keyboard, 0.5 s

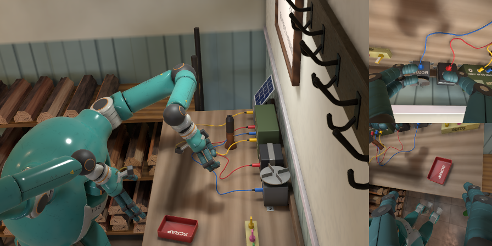R -224 968 1162, 50 81 30, 15 26 -95, 126, tips 0 -75 146, 12 74 147, -12 74 147. L 30 999 1357, 54 84 2, -1 -2 100, 44, tips 0 31 130, 12 -30 131, -12 -30 131. Base. Camera 1141, -4 52 85, 100 8 0

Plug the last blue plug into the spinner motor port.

esc
